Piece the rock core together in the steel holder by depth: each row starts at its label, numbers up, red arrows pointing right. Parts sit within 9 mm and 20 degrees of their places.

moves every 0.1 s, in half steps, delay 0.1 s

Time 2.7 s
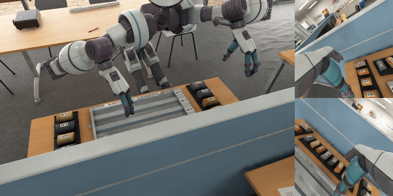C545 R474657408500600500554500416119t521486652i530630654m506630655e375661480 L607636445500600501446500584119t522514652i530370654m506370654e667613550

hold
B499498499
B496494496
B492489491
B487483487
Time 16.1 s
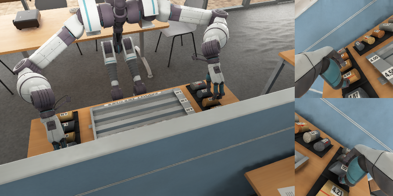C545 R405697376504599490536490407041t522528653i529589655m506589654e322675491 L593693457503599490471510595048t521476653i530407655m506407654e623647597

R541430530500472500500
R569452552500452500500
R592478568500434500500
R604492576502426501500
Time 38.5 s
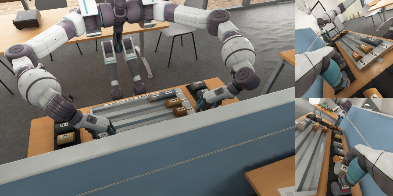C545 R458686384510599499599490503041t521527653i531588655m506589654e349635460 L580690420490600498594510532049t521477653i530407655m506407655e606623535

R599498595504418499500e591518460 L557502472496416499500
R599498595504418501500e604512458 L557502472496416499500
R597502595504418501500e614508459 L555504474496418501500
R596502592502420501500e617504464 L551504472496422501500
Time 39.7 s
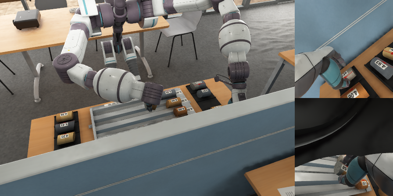C545 R509688436500599511503489599041t522527653i531588655m506589654e412638447 L609692405501600490480510598049t521477653i530407655m506407655e602592539

R569504567500446500500t505530491e602486510 L518512489499474496500e489500482
R553508555499456502500e585472511 L509506492499484496500e494502487
R538508538499470502500e560476509 L503504499501494498500e497500495
R519504519500484500500e532490506
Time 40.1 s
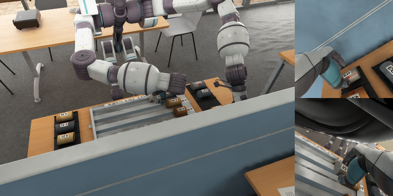C545 R520690447497599510471490595041t523528653i531589655m506589654e430635449 L612694403503599490467511594049t521477653i530407655m506407655e600592537

Re512498502 L498500499
R498500499
hold
R499500502 L500502500
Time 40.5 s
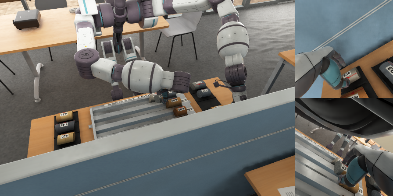C545 R521690448497599510469489594041t524528653i531589655m506589654e431634449 L612694403503599490468510594049t521477653i530407655m506407655e600592537

R499512502500498500500 L502514501e506516500
R498530499 L503528499e513536498
R498544499t502530492 L503542497e518548504
R501550498 L501544496e517552499
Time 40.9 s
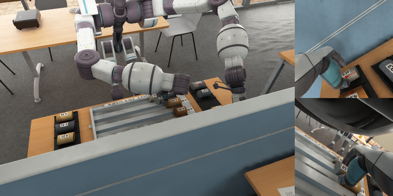C545 R521696448497599510468489594041t524528653i531589655m506589654e431637449 L612699403503599490468510594049t521477653i530407655m506407655e602598537

R503546499 L500536500e513540500
R503538503 L500522500e510528503
R503524503 L499510502e510524503
R506516502 L500504500e508518507
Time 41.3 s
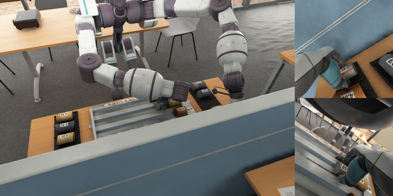C545 R521704449497599510468489594041t523527653i531589655m506589654e433642450 L612704403503599490468510594049t521477653i530407655m506407655e605605538

R506510502 Le505512504
R504506501
L500500500500498500500
hold
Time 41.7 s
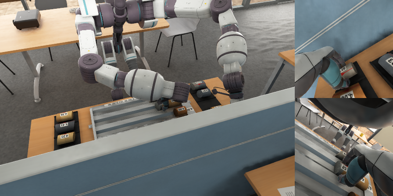C545 R522705449497599510468490594041t523528653i531589655m506589654e433642450 L612705403503599490467510594049t521477653i530407655m506407655e605607538

Lt500499500
hold
R500504500t501524494i499483496m500492498 Li500502500m500502500
Rt500509498i499493498m500497499 L500502500i500506500m500505500
R500502500t500499500i500501500m500501500 L500506500m500505500e505512504
Li500506500m500505500e506514506
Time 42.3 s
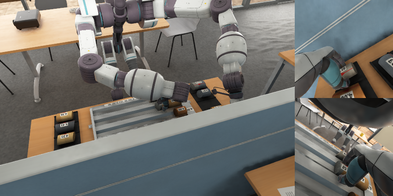C545 R522705449497600509468490594043t523527653i530590655m506590654e433642450 L612705403504599490467510594045t521477653i530411655m506411655e606607538

Rt500499500m500501500 Li500502500m500501500
Rt500499500i500501500 Lt501489498i500508498m500503498
R500500500t500497500i500502500m500502500 Lt502477495i500514496m500506497
R500492500t500496500i500503500m500503500 Lt502468492i499520494m500510497
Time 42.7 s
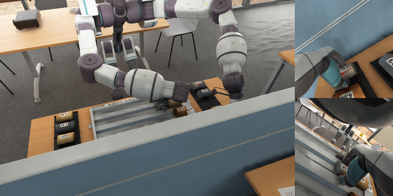C545 R522705449497599510468490594046t523525653i531592655m506591655e433642450 L612705403504599490467510594042t522475653i530413655m506412654e606608539

R500482500t500496500m500504500 L500500500t502470493
R500466500t500498500i500501500m500502500 L500492500i499520495m500510498
R501454498t499500500i500499500m500499500 L502478501e507502511
R499446483500512500500 L501454498t503470492e515512524
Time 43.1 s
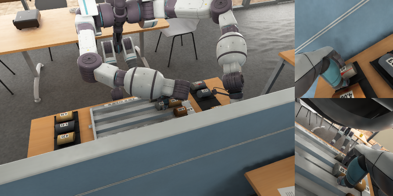C545 R522699449497599510468489594052t523522653i531594655m506594655e433640450 L612704403504599491467510594041t521474653i529413655m505413654e607609539

R495446463500528500500i499499500 L497434501e520516530
R489460436500550500500t499501501 L480424510e519506532
R487480412500566500500t499501500e451490490 L455428521e517486531
R485492398501574498500e447498489 L423450536500502500500e514472534
